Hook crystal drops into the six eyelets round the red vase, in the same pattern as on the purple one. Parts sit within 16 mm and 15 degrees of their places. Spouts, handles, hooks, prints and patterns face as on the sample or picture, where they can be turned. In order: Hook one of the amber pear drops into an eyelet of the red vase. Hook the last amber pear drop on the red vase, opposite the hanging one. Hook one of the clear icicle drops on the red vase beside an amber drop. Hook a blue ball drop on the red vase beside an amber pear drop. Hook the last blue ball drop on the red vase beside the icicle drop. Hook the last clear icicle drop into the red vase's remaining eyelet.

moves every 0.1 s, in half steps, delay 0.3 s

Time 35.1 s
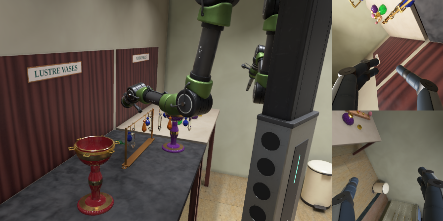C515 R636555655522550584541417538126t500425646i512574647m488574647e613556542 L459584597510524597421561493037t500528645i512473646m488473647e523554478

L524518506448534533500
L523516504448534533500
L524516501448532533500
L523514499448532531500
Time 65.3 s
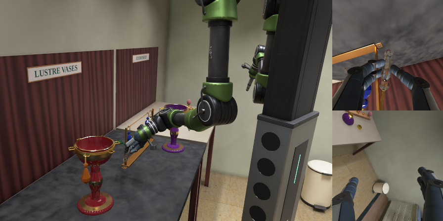C515 R636555655522550584541417538126t500425646i512574647m488574647e613556543 L459627522440576525438476425009t500513644i512487646m488488646e541554452

L398510520487542516500
L392506531488542513500
L390502538487544510500i500507497
L389500541485546506500
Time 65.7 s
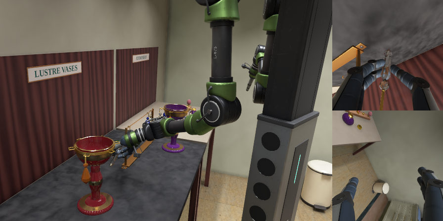C515 R636555655522550584541417538126t500425646i512574647m488574647e613556543 L444630521440573534425464444009t500513644i512486646m488488646e542555458

L389496541484546502500
L393494535484546498500
L399492528484544493500
L410488516486544491500
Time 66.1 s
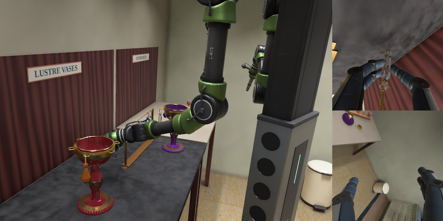C515 R636555655522550584541417538126t500425646i512574647m488574647e613556543 L425631528446573543416456469009t500513644i512487646m488488646e530556468

L419486501486542486500
L427482483485540484500
L437480465486540480500
L448474443485540478500
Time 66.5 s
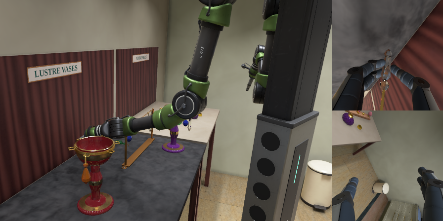C515 R636555655522550584541417538126t500425646i512574647m488574647e613556542 L409630533462579548409458496009t500513645i512487646m488488646e514553475

L460472425487540477500
L471468410487540477500
L482464398487542477500
L493462387487542477500
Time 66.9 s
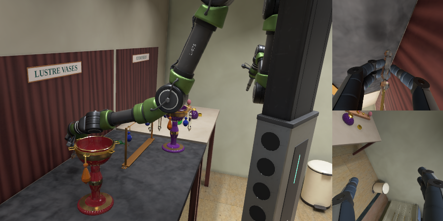C515 R636555655522550584541417538126t500425646i512574647m488574647e613556542 L398627527483586548407470522009t500513645i512487646m488488646e499549475

L500462380489542476500
L510462376489540478500
L515460372490540480500
L521462372491538482500
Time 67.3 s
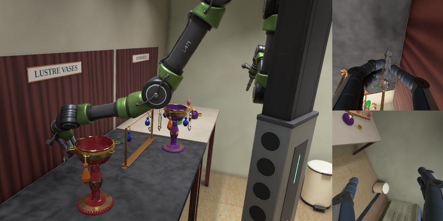C515 R636555655522549584541417538126t500425646i512574647m488574647e613556542 L396621509506590542412484545009t500513645i512487646m488488646e488544469

L525462372492538484500
L531464376492536486500
L535466379495534487500
L537470387495532487500
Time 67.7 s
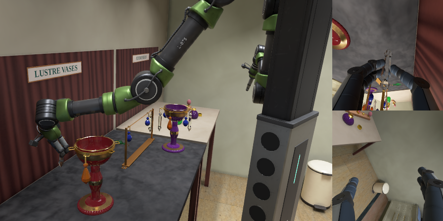C515 R636555655522549584541417538126t500425646i512574647m488574647e613556542 L398615487525591534424497565009t500513645i512487646m488488646e479539462

L538472395496530489500
L539476408498528490500
L542480421499524492500
L539484435499520492500
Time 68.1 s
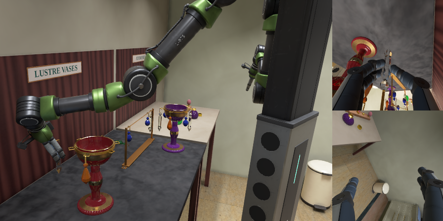C515 R636555655522549584541417538126t500425646i512574647m488574647e613556542 L404610466537589525438504578009t500513645i512487646m488488646e475535454

L539490451500516494500
L530494467500512494500
hold
hold
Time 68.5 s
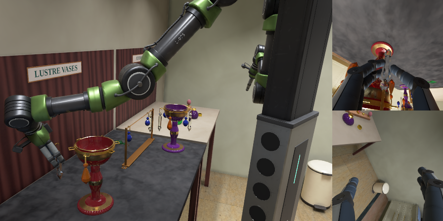C515 R636555655522549584541417538126t500425646i512574647m488574647e613556542 L411607453545588518450507586009t500513645i512487646m488488646e475534450

L504498499
hold
hold
hold
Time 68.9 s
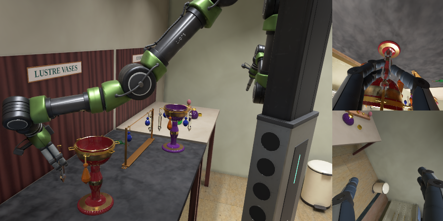C515 R636555655522549584541417538126t500425646i512574647m488574647e613556542 L413607450547587517454508588009t500513645i512487646m488488646e475534449

hold
L505496502
hold
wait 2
L510498503500502506500
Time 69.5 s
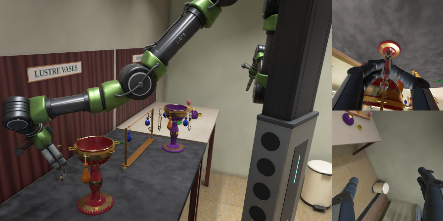C515 R636555655522549584541417538126t500425646i512574647m488574647e613556542 L414607450547587517454509588009t500513645i512487646m488488646e475534449

L517498504500504511500
L523498508499504515500
L524496508499504513500
L523496510500504511500
L523498510
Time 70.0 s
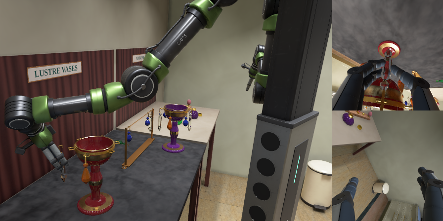C515 R636555655522549584541417538126t500425646i512574647m488574647e613556542 L415607450544588516454507589009t500513645i512487646m488488646e480538451

L516506509
L510512503
L504514500
L502512499
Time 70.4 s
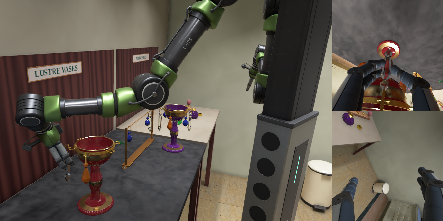C515 R636555655522549584541417538126t500425646i512574647m488574647e613556542 L418607452539591515456505590009t500513645i512487646m488488646e486542452

L502506499
hold
hold
hold
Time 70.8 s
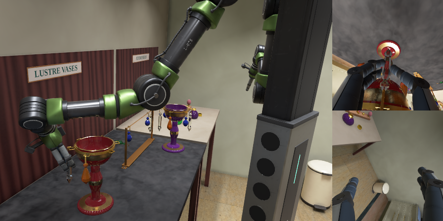C515 R636555655522549584541417538126t500425646i512574647m488574647e613556542 L419609452539591515456504590009t500513645i512487646m488488646e486542452

L502500499t500497499i500503499m500503499
Lt500501500i500501500m500501500
L502500499t500502500i500498500m500498500
Lt500503500i500497500m500497500
L502494499t500503500i500496500m500495500
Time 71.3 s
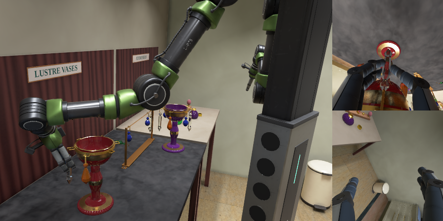C515 R636555655522549584541417538126t500425646i512574647m488574647e613556542 L419610452539591515456504590009t500514645i512487646m488488646e486542452

L499490498t500507500i500493500m500492500
L495480498m500492500
L492472495500498500500t500505500i500495500
L487470488500492500500
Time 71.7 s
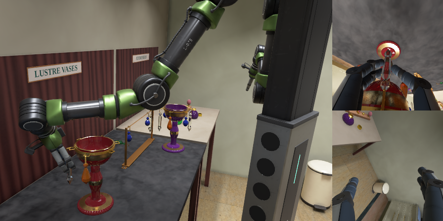C515 R636555655522549584541417538126t500425646i512574647m488574647e613556542 L419610452539591515456504590016t500517645i512483646m488485646e486542452

L486472482501486502500
L487476473503480501500t500501501m500499501
L493480466503474501500
L499484460504468500500
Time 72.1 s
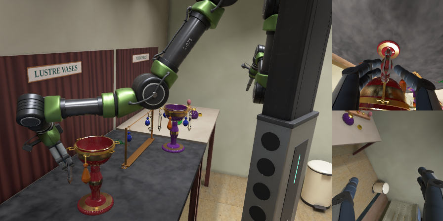C515 R636555655522549584541417538126t500425646i512574647m488574647e613556542 L417606451539591516454504589028t500523645i512478646m488478646e485541451

L507486457506464500500
L516488453508460499500
L522488453510458498500
L531492453509456496500
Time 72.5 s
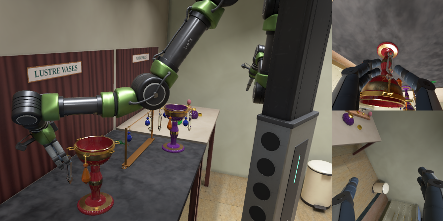C515 R636555655522549584541417538126t500425646i512574647m488574647e613556542 L415602446535591523440503580029t500524646i512478646m488477647e487542448

L534494455509456496500
L539496457511456496500
L542498460511456496500
L546500465513456495500
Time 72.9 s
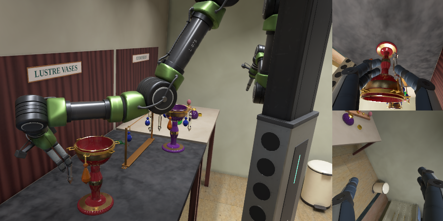C515 R636555655522549584541417538126t500425646i512574647m488574647e613556542 L418601439530589535424500565029t500524646i512478646m488477647e491544446

L547500471513456495500
L548502479513456495500
L546504486514458497500
L545506493514460497500
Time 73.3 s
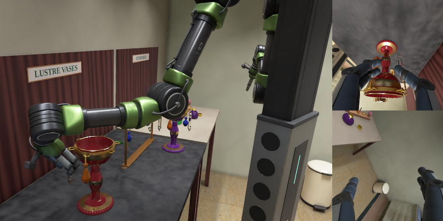C515 R636555655522549584541417538126t500425646i512574647m488574647e613556543 L425601431520585549408498540029t500524646i512478646m488477647e503548445

L540506499514462497500
L537508507513466495500
L530508512511470496500
L524508512509476496500
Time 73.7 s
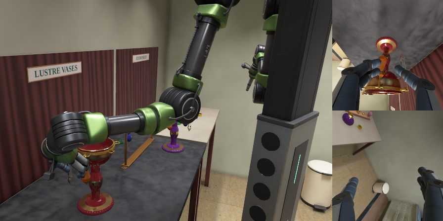C515 R636555655522549584541417538126t500425646i512574647m488574647e613556543 L432601429508580560401498516029t500524646i512478646m488477647e512552449

L518504512508482499500
L512502508506488500500
hold
hold
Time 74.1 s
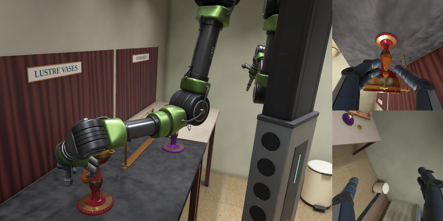C515 R636555655522549584541417538126t500425646i512574647m488574647e613556543 L437603431499576565400500498029t500524646i512478646m488477647e519554454

hold
hold
hold
L501500497
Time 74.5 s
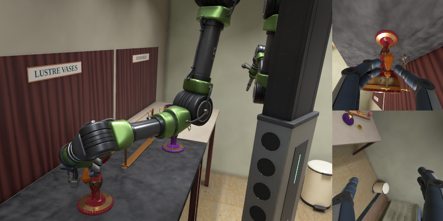C515 R636555655522549584541417538126t500425646i512574647m488574647e613556543 L438603432497574567400500495029t500524646i512478646m488477647e520554454

L499500498
hold
L500500500
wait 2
L500510511
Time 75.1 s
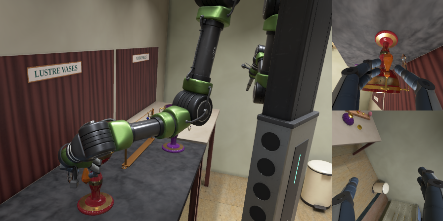C515 R636555655522549584541417538126t500425646i512574647m488574647e613556543 L437603432497574567400500495029t500524646i512478646m488477647e520554454

L497520520500502500500
L499530530
L499532530
L500530528498500501500
L500524522
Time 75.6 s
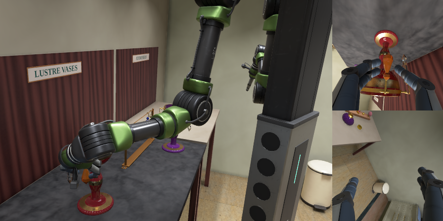C515 R636555655522549584541417538126t500425646i512574647m488574647e613556543 L437606435497574567400500495029t500524646i512478646m488477647e520554455

L501516514
L501508508t500495500i500504500m500505500
L501504504t500494500i500505500m500506500
Lt500494500
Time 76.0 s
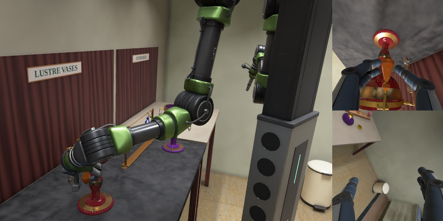C515 R636555655522549584541417538126t500425646i512574647m488574647e613556543 L437611439497575567400500496029t500524646i512478646m488477647e521555457

Lt500499500i500501500m500506500
Lt500495498i500504499m500503499
Lt500490496i500508497m500506497
Lt500486494i500511496m500507496
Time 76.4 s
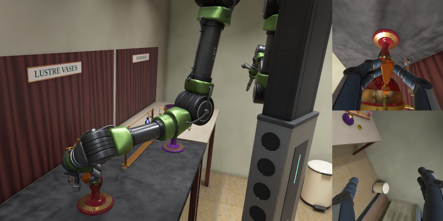C515 R636555655522549584541417538126t500425646i512574647m488574647e613556543 L437611440497575566400500495021t500520646i512480647m488483647e522555457

Lm500507497
Li500512496
L502496499t500488496m500507498
hold
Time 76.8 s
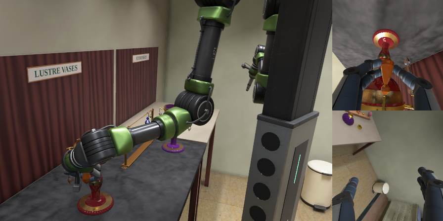C515 R636555655522549584541417538126t500425646i512574647m488574647e613556543 L437611440497575566400500495018t500517645i512480646m488485646e522555457

L502494499500506500500
L500496500500512500500
L499496498497516499500
L500498500497518499500
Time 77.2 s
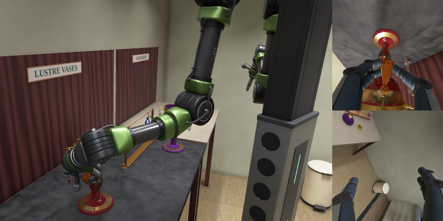C515 R636555655522549584541417538126t500425646i512574647m488574647e613556543 L437611440498575566400500496018t500517645i512480646m488485646e521555457

L501500497497518499500
L502500499499516498500
L502500499500512500500
L503500501500506500500
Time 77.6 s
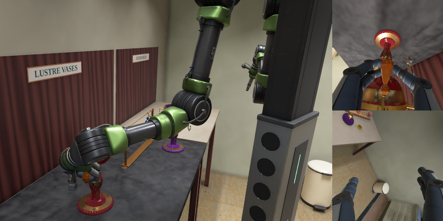C515 R636555655522549584541417538126t500425646i512574647m488574647e613556543 L437611440505576565400501506018t500517645i512480646m488485646e518554455

hold
hold
L502500499497498499500
L500502500495496498500t500491497i500510497m500505498
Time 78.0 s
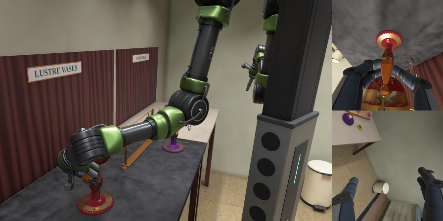C515 R636555655522549584541417538126t500425646i512574647m488574647e613556543 L437611440508576565401501511018t500517645i512480646m488485646e517553454

L500504500t500497499i500503499m500502499
Lt500501500i500499500m500499500
L504504499497500499500t500502500i500498500m500498500
L504502499t500501500i500499500m500499500
L503500497t500501500i500499500m500499500
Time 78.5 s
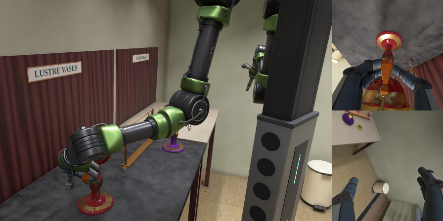C515 R636555655522549584541417538126t500425646i512574647m488574647e613556543 L437611440508577563400502509019t500518645i512479647m488484646e517554454

L500494496t500507500i500494500m500492500
L499486487t500512500i500491500m500486500
L498476479501500502500i500493500m500488501
L493464460500500504500t500505501i500497500m500494501
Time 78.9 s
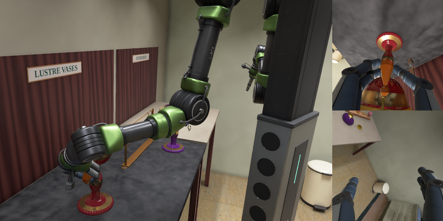C515 R636555655522549584541417538126t500425646i512574647m488574647e613556543 L437612439508578563400503510023t500520645i512477647m488483646e517554455

L485454446499500509500
L471446443499498513500i500501500
L456440453499496520500
L439438476501496523500
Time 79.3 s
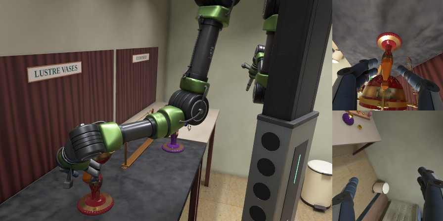C515 R636555655522550584541417538126t500425646i512574647m488574647e613556543 L436607435507578562400501509043t500530645i512470647m488471647e515553452

L428438502502496527500
L421442533505496530500
L417444558506496532500
L417450579507496534500
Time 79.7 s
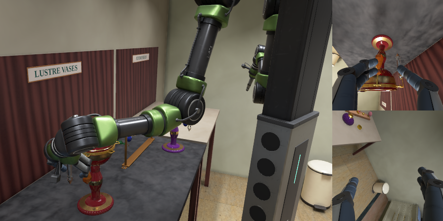C515 R636555655522549584541417538126t500425646i512574647m488574647e613556543 L427598428497578562401490508042t500530646i512471647m488471647e511551448

L421456595507496536500
L431468610509496535500
L443478619507498534500
L457490626503498531500
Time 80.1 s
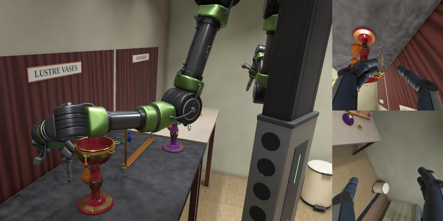C515 R636555655522549584541417538126t500425646i512574647m488574647e613556543 L413588438482574564404472505042t500530646i512471647m488471647e510552451

L470498632501496530500
L480506636500496528500
L489510637498496527500
L497514636495498526500
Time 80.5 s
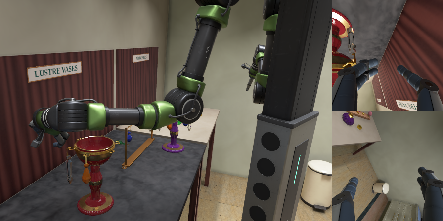C515 R636555655522549584541417538126t500425646i512574647m488574647e613556543 L402585458467568566411454503042t500530646i512471647m488471647e515554459

L504516636492498524500
L510516636489500521500
L514516634486500520500
L518514635484500519500
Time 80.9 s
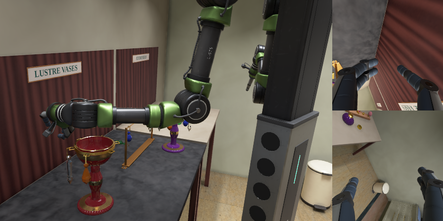C515 R636555655522550584541417538126t500425646i512574647m488574647e613556543 L399587482456563564419441503042t500530646i512471647m488471647e523555465

L523512635481500518500
L527508635481502516500
L531506636481502516500
L537504634480502514500
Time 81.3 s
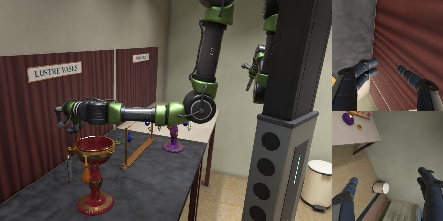C515 R636555655522550584541417538126t500425646i512574647m488574647e613556543 L401590506448563558427432508042t500530646i512471647m488471647e529556467

L541502632480500514500
L546496630481500512500
L550494629482498509500
L556492626483496507500
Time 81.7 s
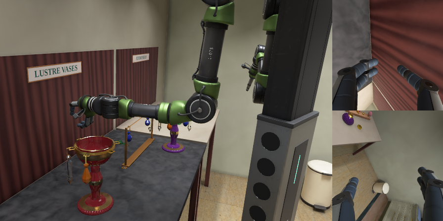C515 R636555655522550584541417538126t500425646i512574647m488574647e613556542 L406591529443565551433428517042t500530646i512471647m488471647e530556468

L561492624482496503500
L567494622484494498500
L574496617484494493500
L578498611487494488500
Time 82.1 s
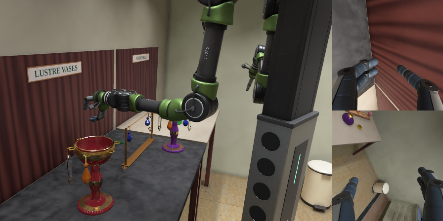C515 R636555655522550584541417538126t500425646i512574647m488574647e613556542 L414591551438567542437426524042t500530646i512471647m488471647e527555471

L581500604486492486500
L583500597486492482500
L582500590487492477500
L584500583487492473500
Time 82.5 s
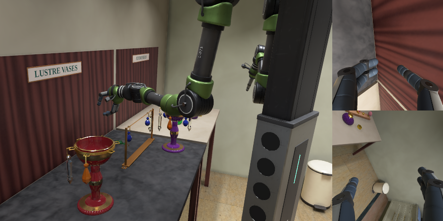C515 R636555655522550584541417538126t500425646i512574647m488574647e613556542 L425590569439571534434430528042t500530646i512471647m488471647e524555477

L585502574486492469500
L584502566485492467500
L582502561484492465500
L579502555484494465500
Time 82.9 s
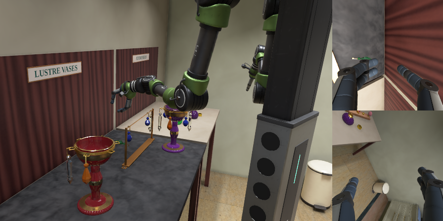C515 R636555655522550584541417538126t500425646i512574647m488574647e613556542 L441591587448582524424443530042t500530646i512471647m488471647e521552492

L579500549484494465500
L574502540486496465500
L569502533487496466500
L565504528490496468500
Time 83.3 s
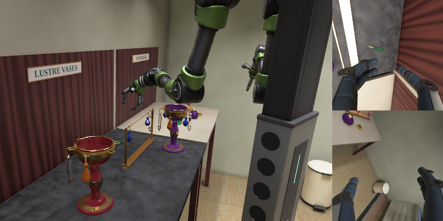C515 R636555655522550584541417538126t500425646i512574647m488574647e613556542 L456592597465593514413462531042t500530646i512471647m488471647e520547504

L561504524490496469500
L552506518491498471500
L546506514491498476500
L536508510492500479500
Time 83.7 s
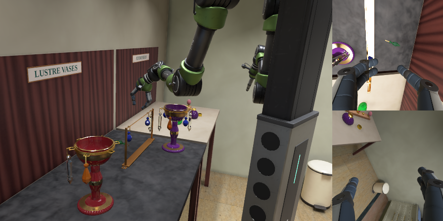C515 R636555656522550584541417538126t500425646i512574647m488574647e613556542 L468593603483598506406482530042t500530646i512471647m488471647e519543513

L528506506494500485500
L517504500496500491500
hold
hold
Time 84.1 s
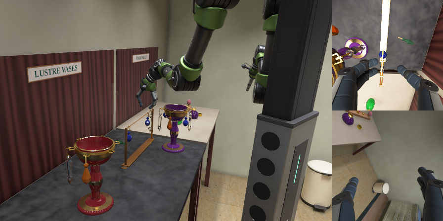C515 R636555656522550584541417538126t500425646i512574647m488574647e613556542 L476594606497600501405497530042t500530646i512471647m488471647e518539517

hold
hold
hold
hold
L497498497
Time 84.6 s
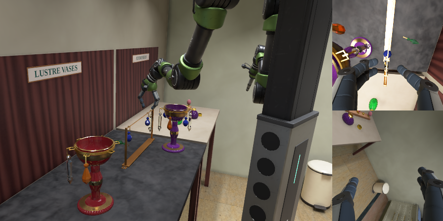C515 R636555655522550584541417538126t500425646i512574647m488574647e613556542 L478595606500600499405500530042t500530646i512471647m488471647e518539518

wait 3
L499518492502500499500
L498540490
L498564488
L498574494
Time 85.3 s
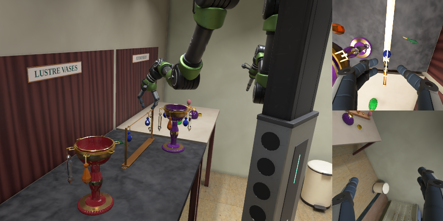C515 R636555655522550584541417538126t500425646i512574647m488574647e613556542 L477595606500600500405500530042t500530646i512471647m488471647e518539518

L499580496
L499576498
L501564497
L501550497t500495500i500504500m500505500
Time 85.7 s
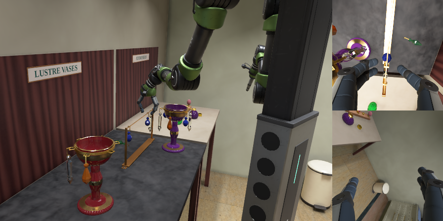C515 R636555655522550584541417538126t500425646i512574647m488574647e613556542 L477606605500600500405500530042t500530646i512471647m488471647e518539518

L501532497t500488500i500512500m500512500
L500520496t500495499i500503499m500503499
Lt500497500i500503500m500503500
Lt500498500i500502500m500502500
